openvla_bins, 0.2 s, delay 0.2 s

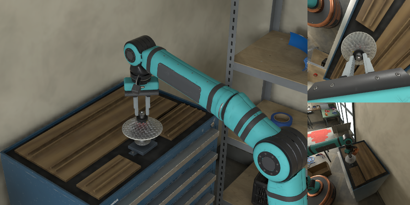R -39 29 1723, 1 85 52, -100 5 -6, 25. Camera 1073, -1 -85 -52

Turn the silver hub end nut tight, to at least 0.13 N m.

128 128 128 129 59 87 58
